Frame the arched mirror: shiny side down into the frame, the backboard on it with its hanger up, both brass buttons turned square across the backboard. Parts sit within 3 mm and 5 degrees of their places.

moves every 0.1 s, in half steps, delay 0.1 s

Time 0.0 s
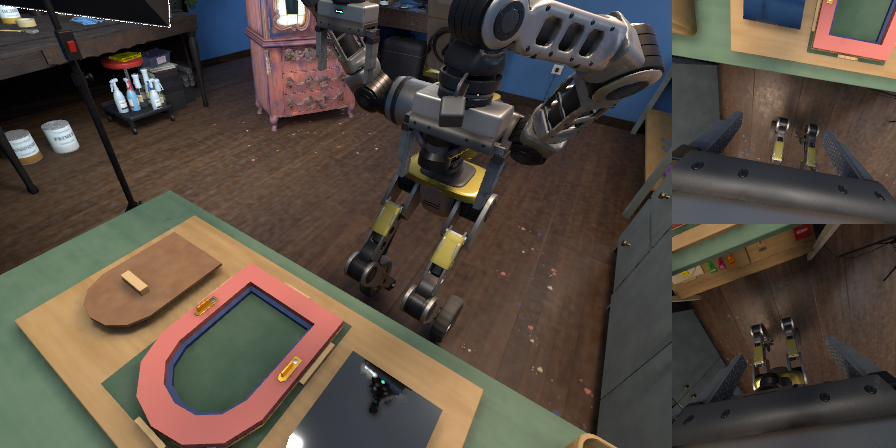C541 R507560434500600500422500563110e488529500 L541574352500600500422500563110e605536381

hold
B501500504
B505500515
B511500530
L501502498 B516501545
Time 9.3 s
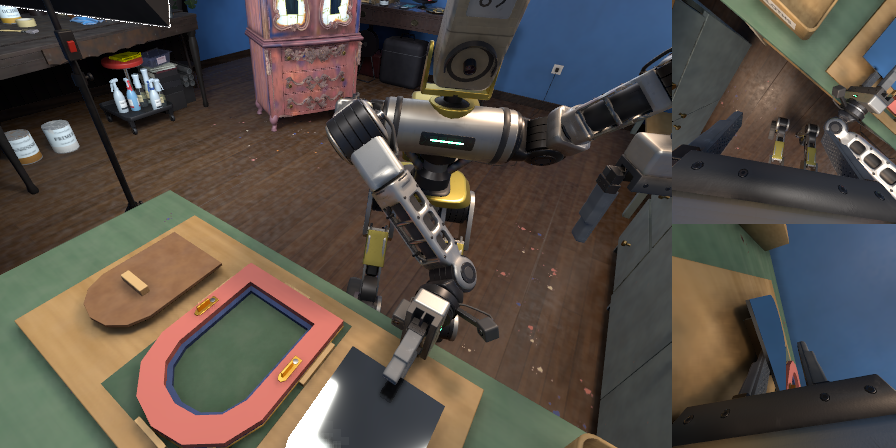C541 R524620301443513419492401489027e512566380 L595574325500600500402500518110e637536381

hold
hold
hold
hold
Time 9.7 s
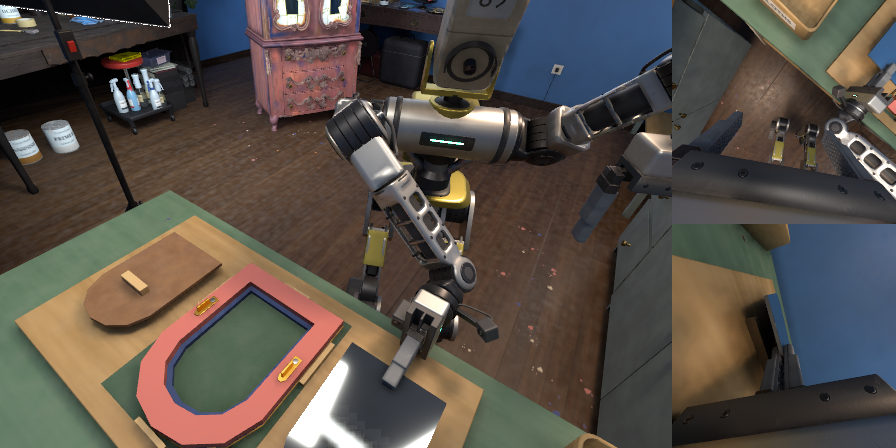C541 R524621301443514419492401488004e512566380 L595574325500600500402500518110e637536381

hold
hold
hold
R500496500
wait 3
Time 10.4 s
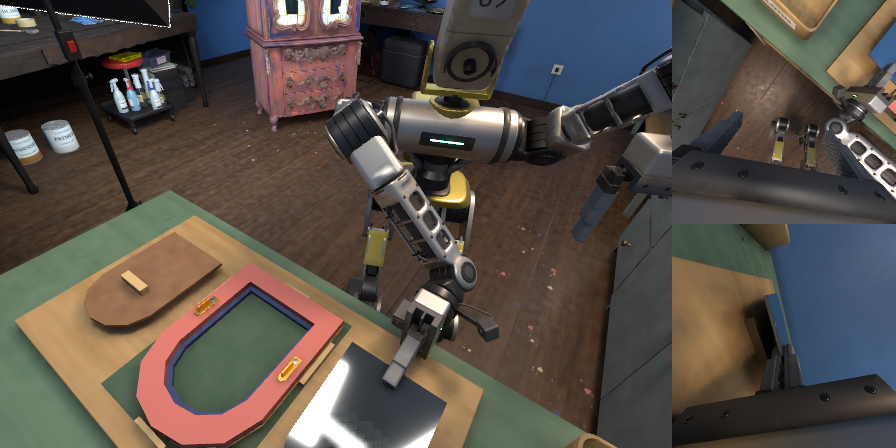C541 R524620301443514419492401488004e512566380 L595574325500600500402500518110e637536381

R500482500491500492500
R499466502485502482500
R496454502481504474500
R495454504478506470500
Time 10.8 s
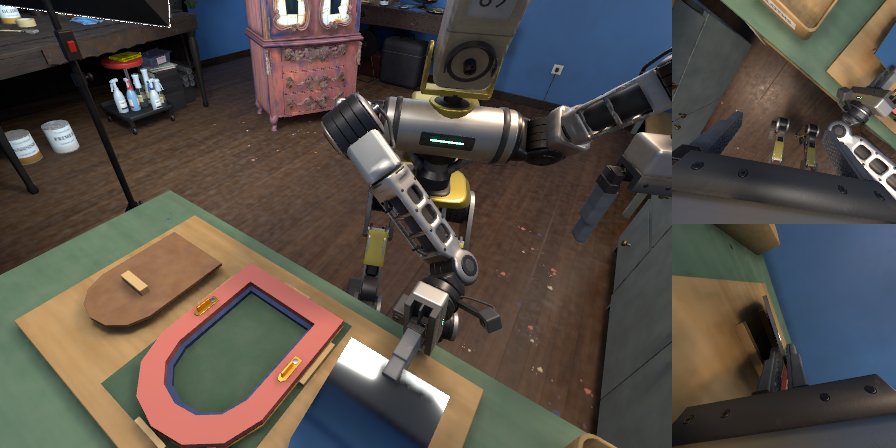C541 R524616301443514419483402495012e510564381 L595574325500600500402500518110e637536381

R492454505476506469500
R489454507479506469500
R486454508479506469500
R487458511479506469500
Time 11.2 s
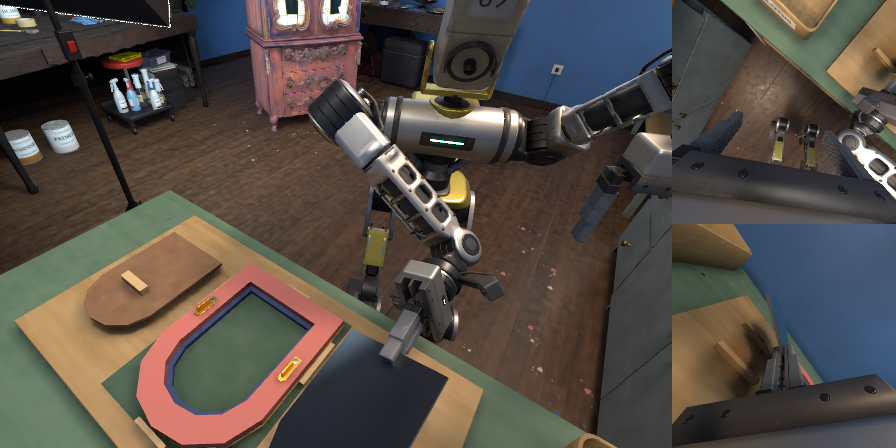C541 R522606303443515419460409511004e505560383 L595574325500600500402500518110e637536381

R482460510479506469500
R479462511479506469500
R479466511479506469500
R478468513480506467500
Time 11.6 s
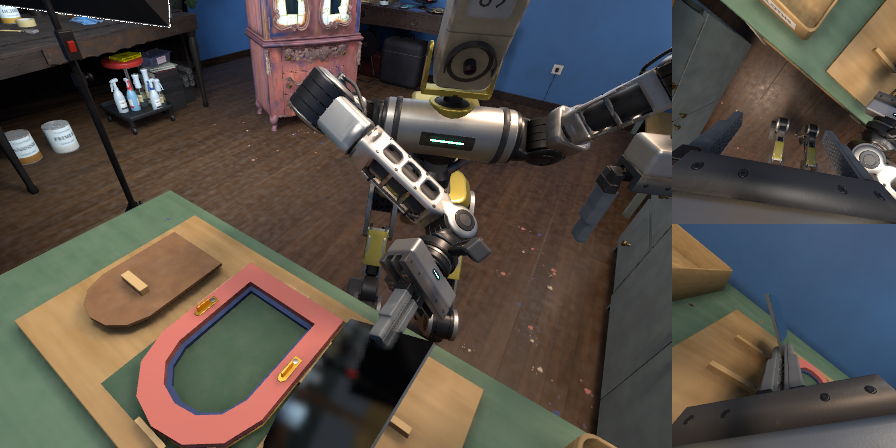C541 R518598305444517419440424526004e497556386 L595574325500600500402500518110e637536381

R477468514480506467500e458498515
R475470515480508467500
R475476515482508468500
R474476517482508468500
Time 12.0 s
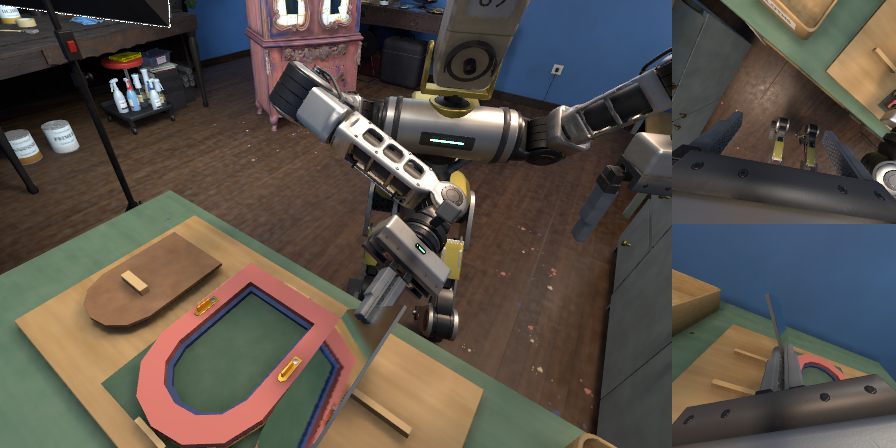C541 R513592308444521420425446538004e489555390 L595574325500600500402500518110e637536381

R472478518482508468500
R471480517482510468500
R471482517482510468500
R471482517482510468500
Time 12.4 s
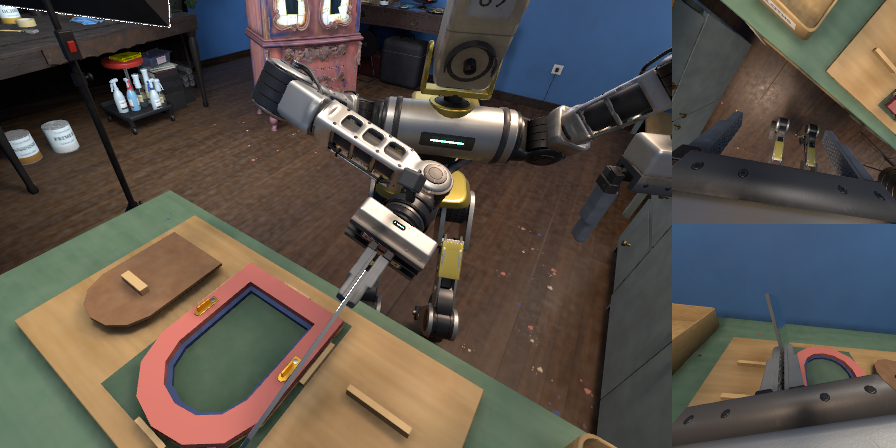C541 R507588312444525421418471549004e480556394 L595574325500600500402500518110e637536381

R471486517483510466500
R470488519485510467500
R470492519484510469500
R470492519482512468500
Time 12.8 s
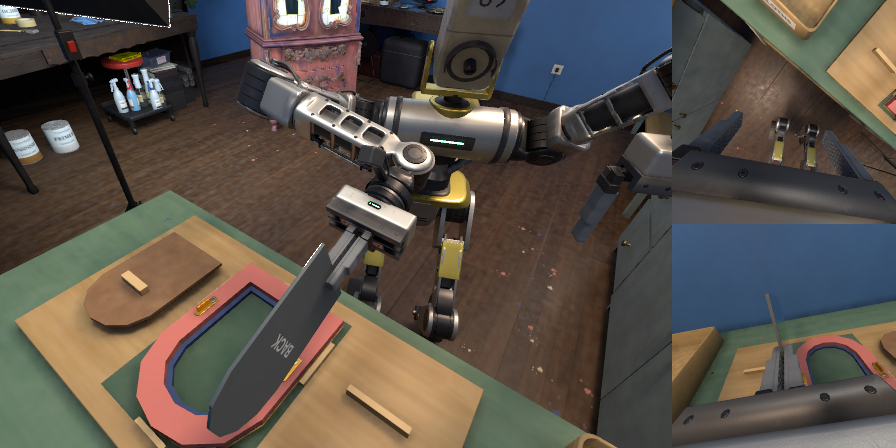C541 R500585316446530422418499557004e472557398 L595574325500600500402500518110e637536381

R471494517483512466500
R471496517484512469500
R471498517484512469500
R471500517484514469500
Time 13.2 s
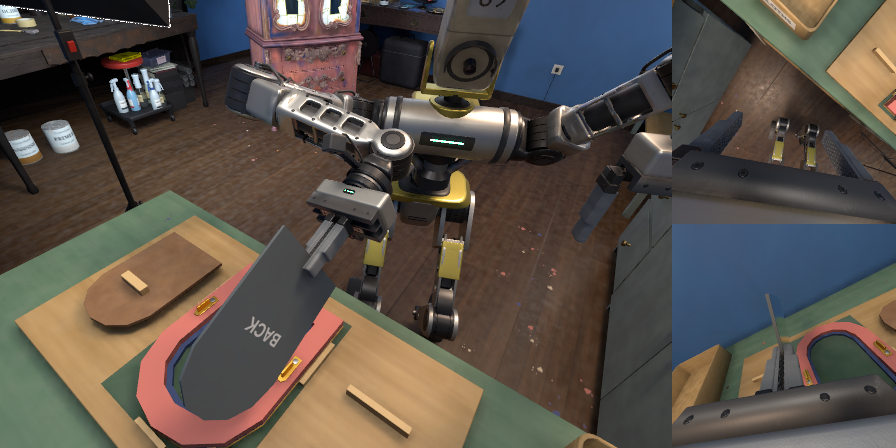C541 R493584320447535423428529563004e464561404 L595574325500600500402500518110e637536381

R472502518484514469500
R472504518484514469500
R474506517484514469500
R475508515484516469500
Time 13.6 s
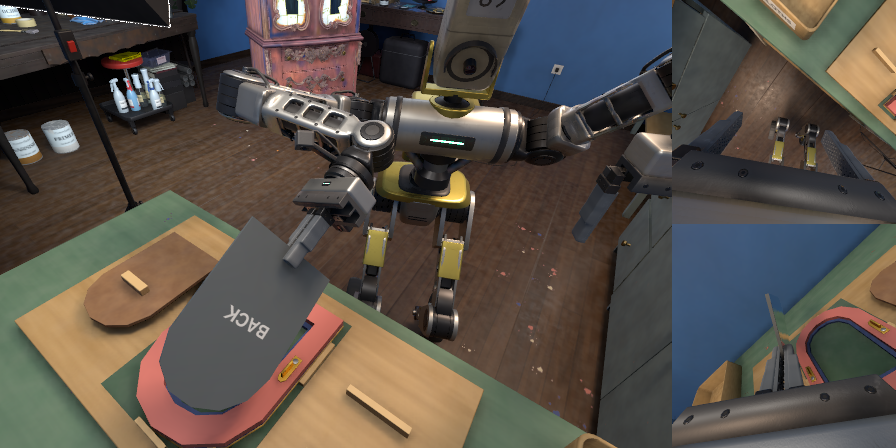C541 R487586324448539424444552565004e458565409 L595574325500600500402500518110e637536381

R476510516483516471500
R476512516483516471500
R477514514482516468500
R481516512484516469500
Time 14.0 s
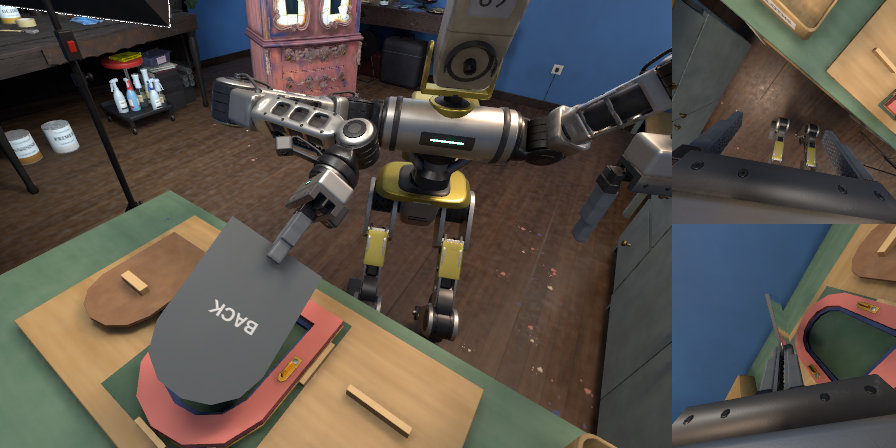C541 R483588327448542426464568564004e455568411 L595574325500600500402500518110e637536381

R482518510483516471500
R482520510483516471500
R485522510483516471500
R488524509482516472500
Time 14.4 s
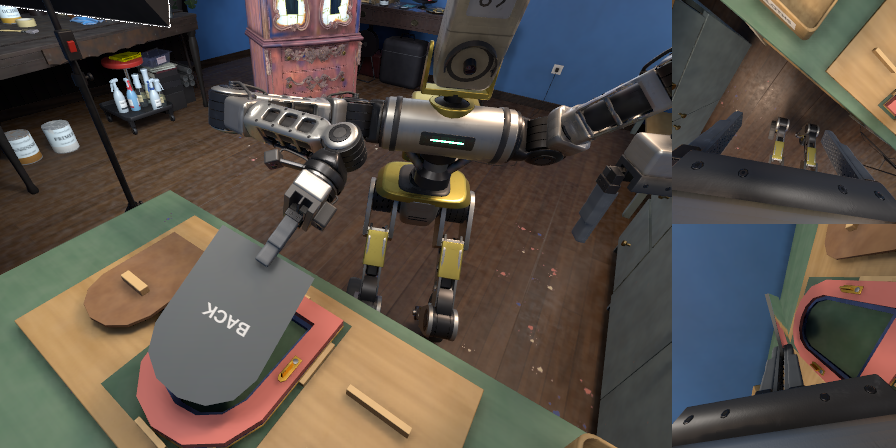C541 R479593329449545427489581557004e451573415 L595574325500600500402500518110e637536381

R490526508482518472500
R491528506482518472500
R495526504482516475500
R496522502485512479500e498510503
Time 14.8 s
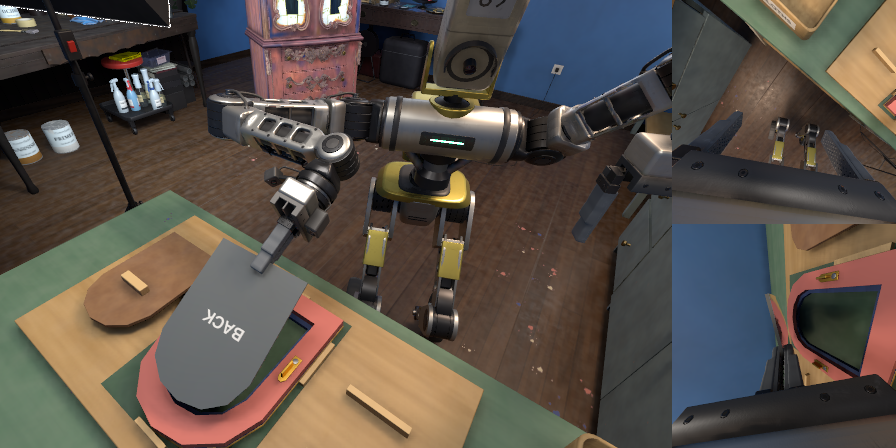C541 R477599331449546427514588546004e449578416 L595574325500600500402500518110e637536381

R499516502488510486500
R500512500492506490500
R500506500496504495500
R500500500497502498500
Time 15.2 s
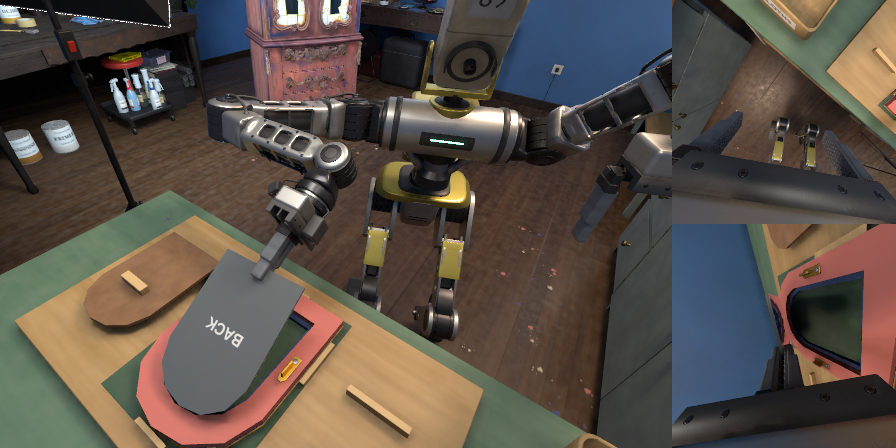C541 R476603331449547427527588539004e448580417 L595574325500600500402500518110e637536381

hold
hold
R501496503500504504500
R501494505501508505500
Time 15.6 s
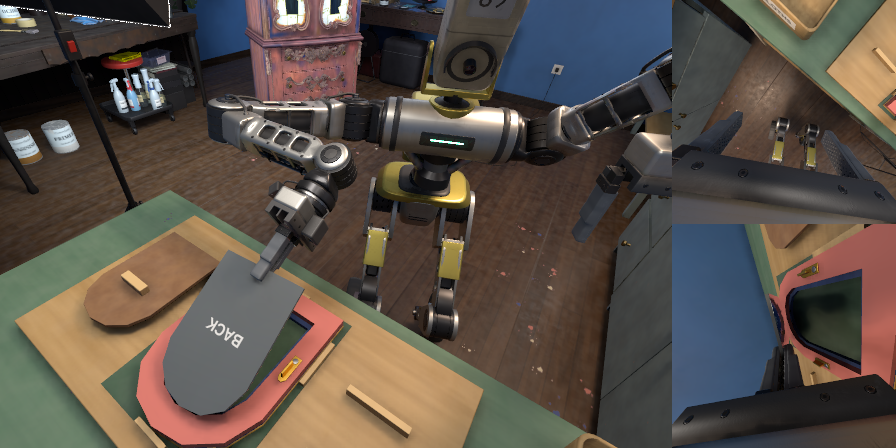C541 R476603331449547428527588538004e449580417 L595574325500600500402500518110e637536381

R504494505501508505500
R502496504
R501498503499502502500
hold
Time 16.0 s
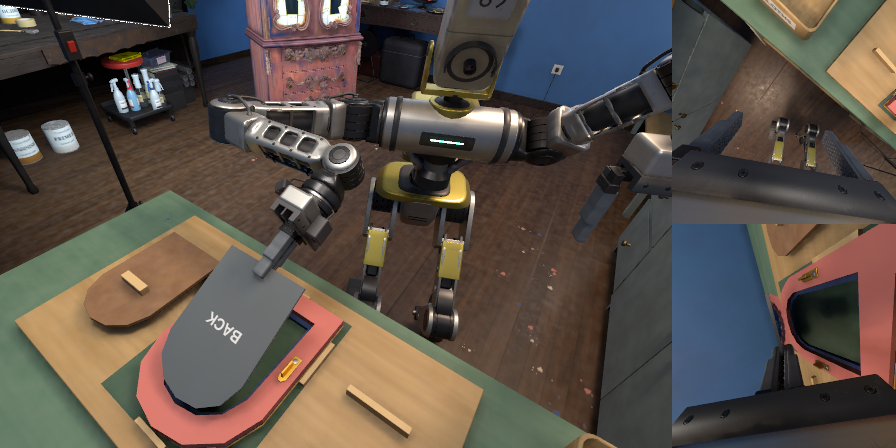C541 R477602332445546431526589538004e450579414 L595574325500600500402500518110e637536381

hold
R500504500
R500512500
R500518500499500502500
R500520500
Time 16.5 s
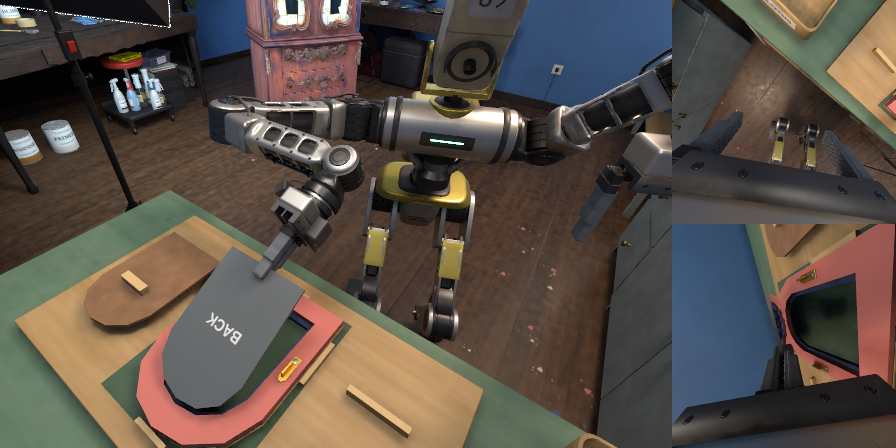C541 R477604332444546431527589538004e450580414 L595574325500600500402500518110e637536381

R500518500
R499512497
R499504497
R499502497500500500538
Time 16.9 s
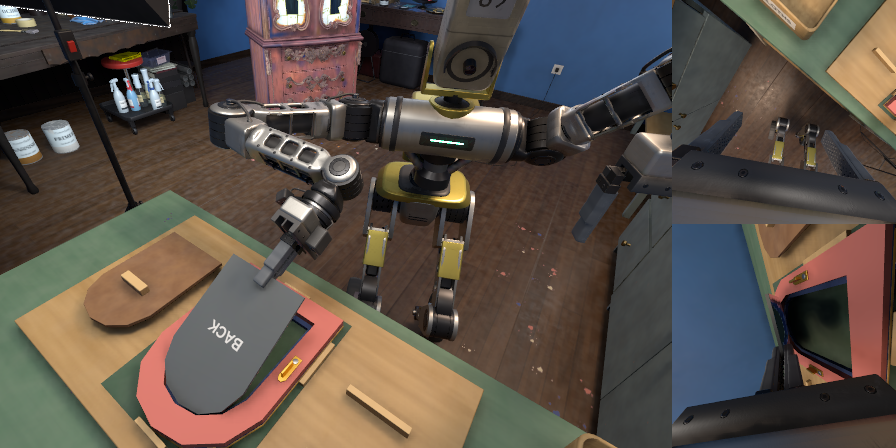C541 R477608331444546431526589538004e450581414 L595574325500600500402500518110e637536381

R498500499
hold
hold
R500500500
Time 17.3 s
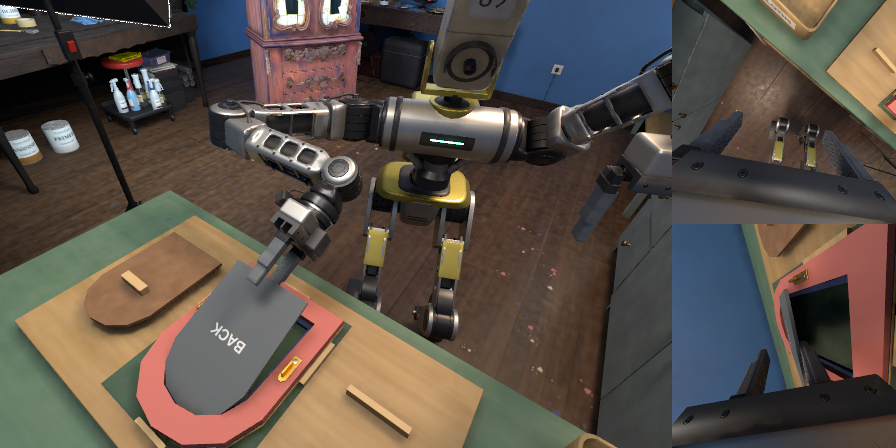C541 R476608331444546431526589538042e450581414 L595574325500600500402500518110e637536381

R500506500507500497500
R501514498512500491500
R503522499520500486500
R502530504525500482500
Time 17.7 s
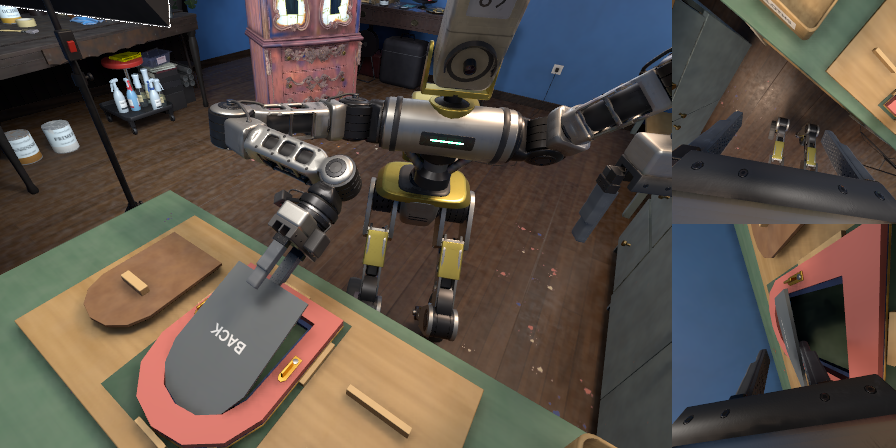C541 R476610331446553434530585544042e450581413 L595573325500600500402500518110e637536381

R504532505526500481500
R502530504528500482500
R503530502528500482500
R503530502525500482500
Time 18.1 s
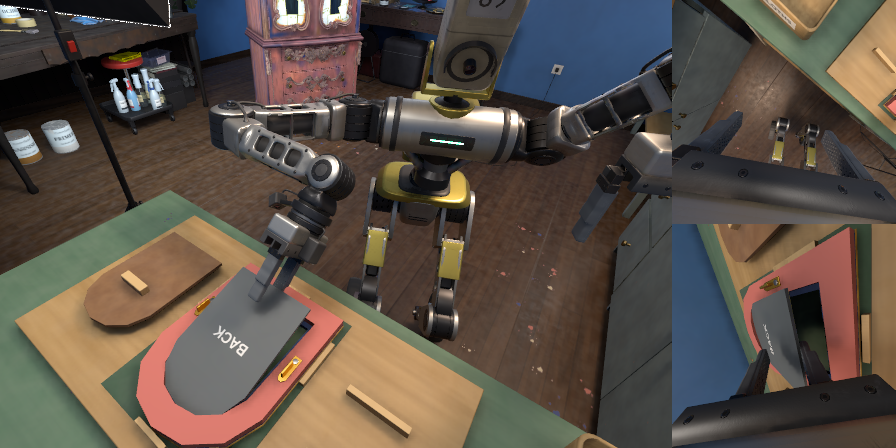C541 R477616332455572447541569559042e451582412 L595574325500600500402500518110e637536381

R502528504523500486500
R501522503519500488500
R503512507510500492500
R505504510
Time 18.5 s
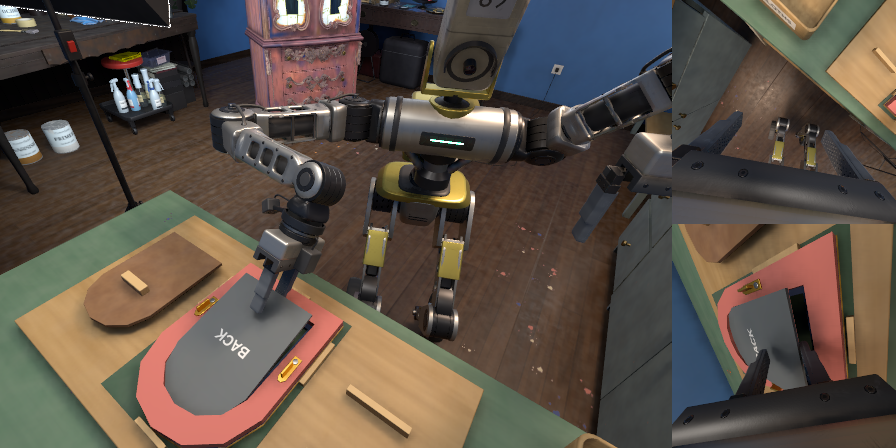C541 R478622333464584459548554569042e452582410 L595574325500600500402500518110e637536381

R509500512
R510500515502500501500
R511498516
R513498517e496492507
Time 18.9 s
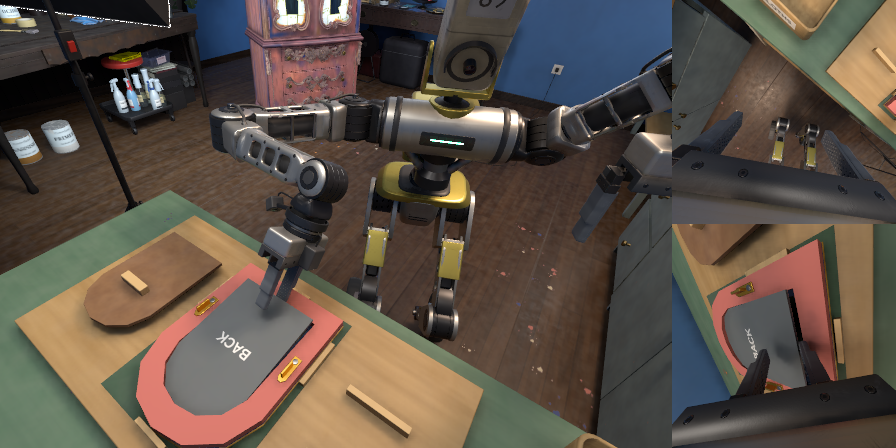C541 R480622336464584460548554569042e451583411 L595574325500600500402500518110e637536381

R515496521
R514494523
R510494515
hold
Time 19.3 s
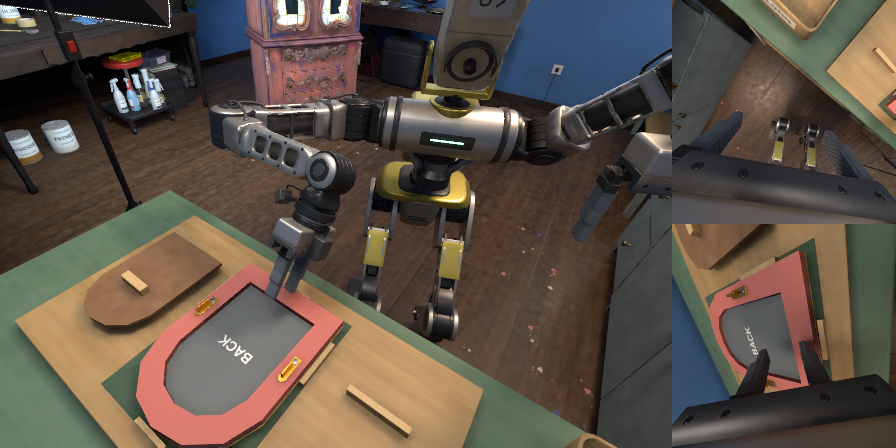C541 R483621340464584460548554569042e451581412 L595574325500600500402500518110e637536381

hold
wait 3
R500502500
hold
hold
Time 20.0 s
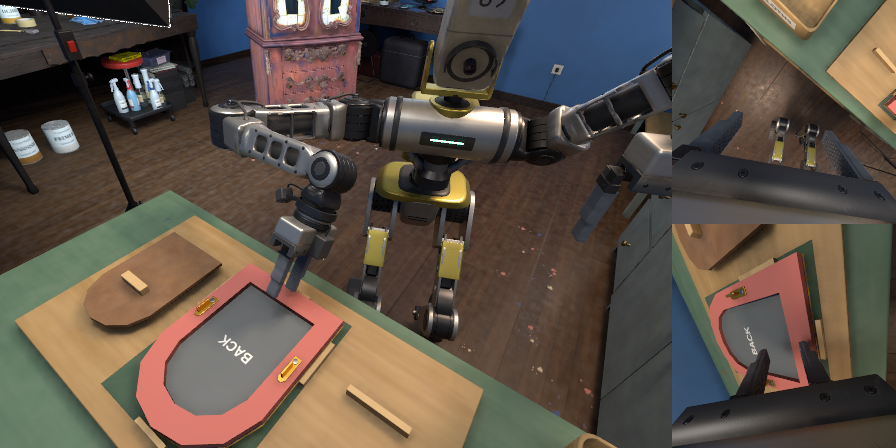C541 R483621340464584460548554569042e451581412 L595574325500600500402500518110e637536381

hold
R498492499502492504500
R496484500506482506500
R488476500508474510500
R480472502511470513540
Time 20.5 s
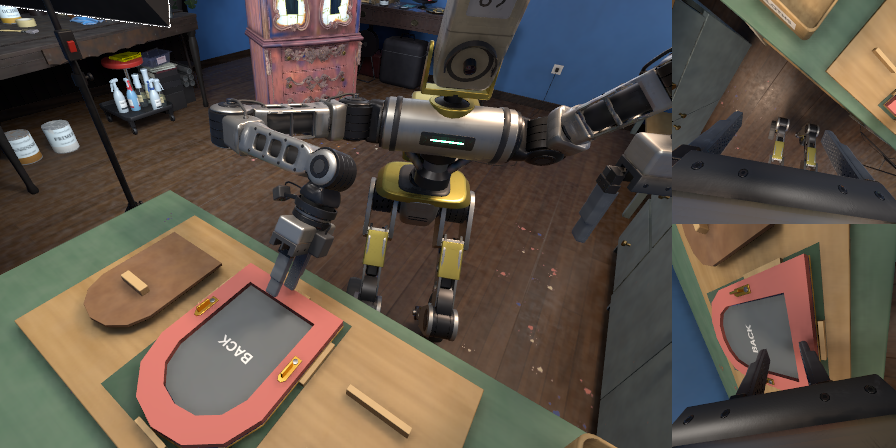C541 R482620340464584459542553573042e451580413 L595574325500600500402500518110e637536381

R468472502512468514500
R460474504512468514500
R452478506511468513500
R447480506512468514500
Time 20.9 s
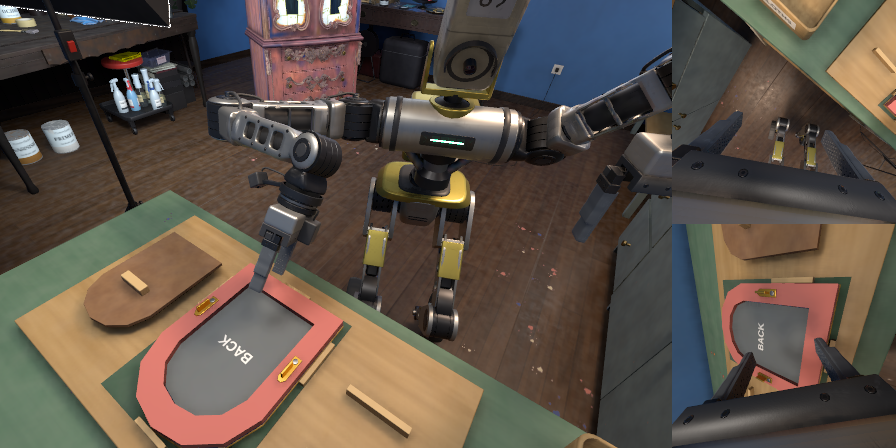C541 R475613341466584458515549586082e447579419 L595574325500600500402500518110e637536381

R440482506512468514500
R438484507512468514500
R432490508512468514500
R429492509512468514500
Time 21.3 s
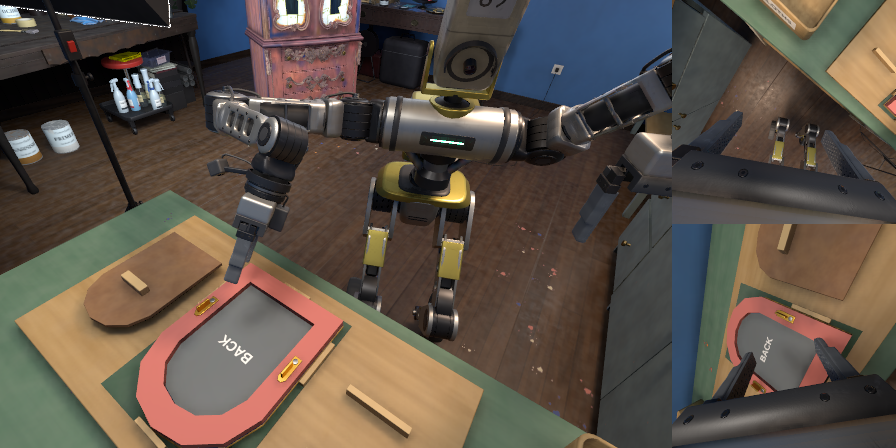C541 R464610342467585458492542590082e445579425 L595574325500600500402500518110e637536381

R428494508512468514500
R428494508512468514500
R428498508511468513500
R429500509511468513500
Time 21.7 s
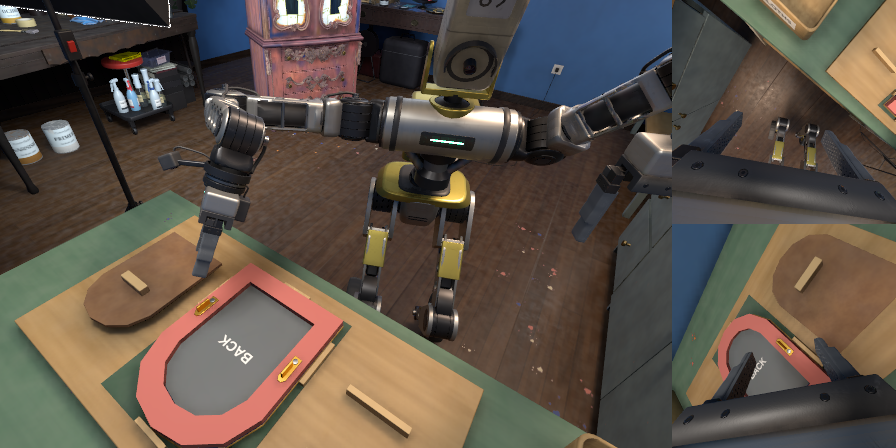C541 R448609344468585458467532589082e442581433 L595574325500600500402500518110e637536381

R432504508512466514500
R435506507512466514500
R440510506512468514500
R445512506511468516500e498498511
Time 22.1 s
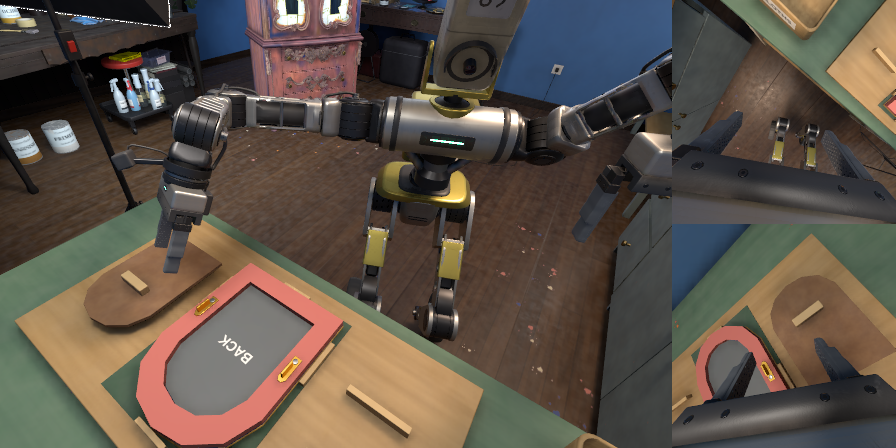C541 R433609345471586458443520580082e441583437 L595574325500600500402500518110e637536381

R450516505511468516500
R457516505512468514500
R469516505512474512500
R479514504508480510500
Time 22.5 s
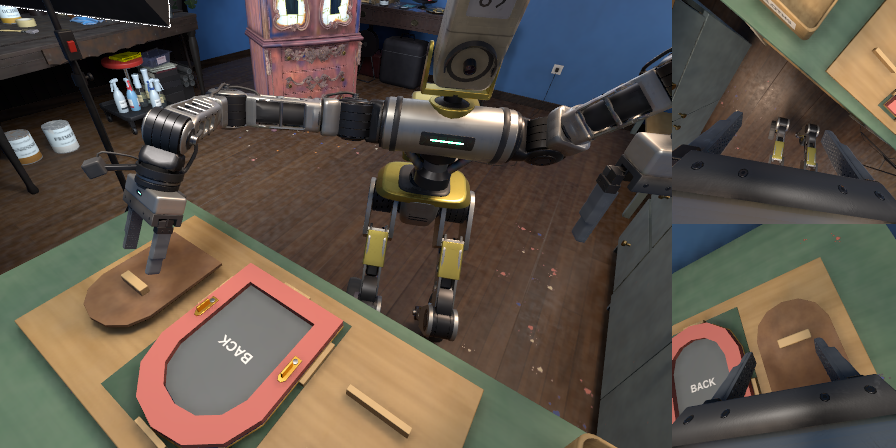C541 R423612347471586459424506565082e441583439 L595573325500600500402500518110e637536381

R485518502503488507500
R487522502
R493516500500498500500
hold
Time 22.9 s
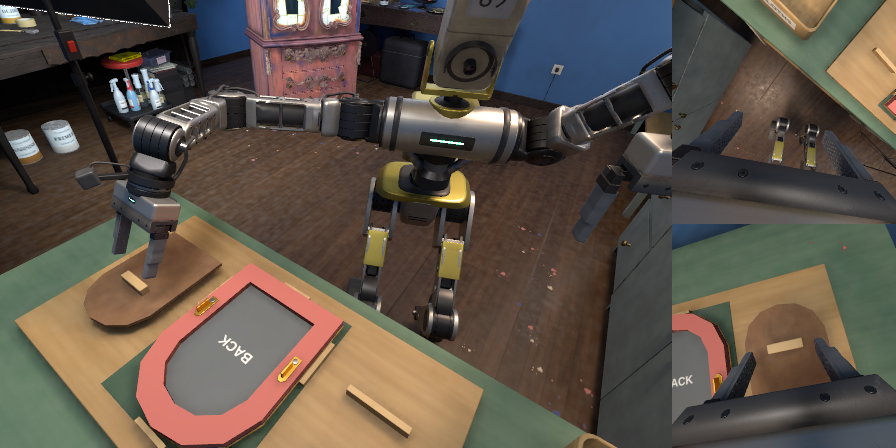C541 R419616347471586459418500557082e441584440 L595573325500600500402500518110e637536381

hold
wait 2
R498508496
R495518492
R494528491
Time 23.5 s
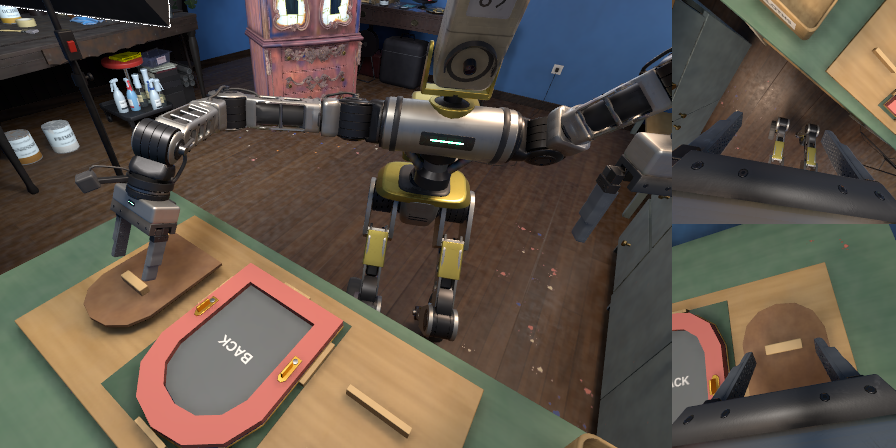C541 R418618347472587459418500557082e441585440 L595573325500600500402500518110e637536381

R494530491
R497526493
R499518497
R500512500
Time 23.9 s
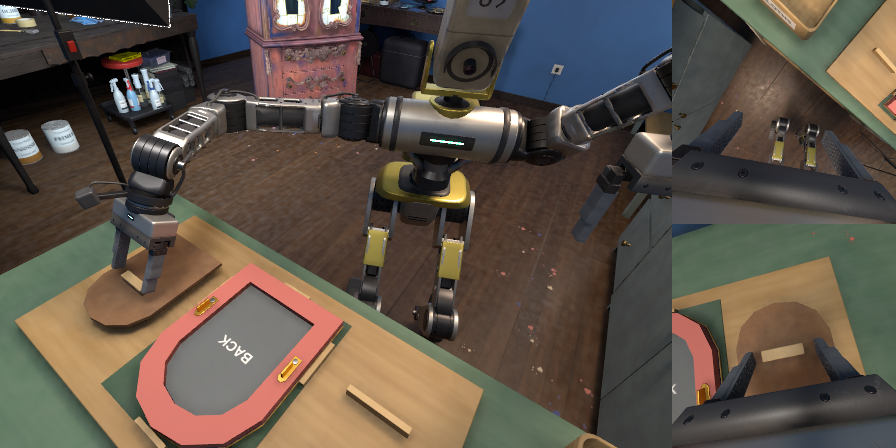C541 R417623345472587459418500557082e441585439 L595574325500600500402500518110e637536381

hold
R500502500
R500500500500500500460
R500500500500500500460
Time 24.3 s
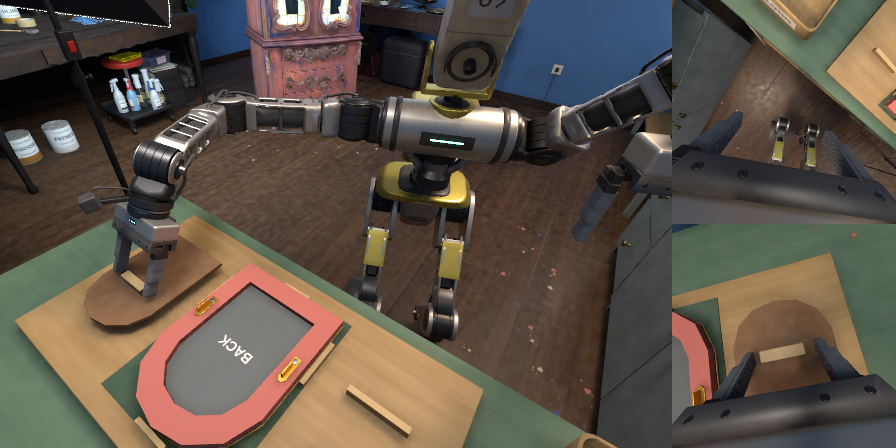C541 R417625345472587459418500557082e441586439 L595574325500600500402500518110e637536381

R500500500500500500460
R500500500500500500490
R500500500500500500490
R500500500500500500490
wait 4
R510478492
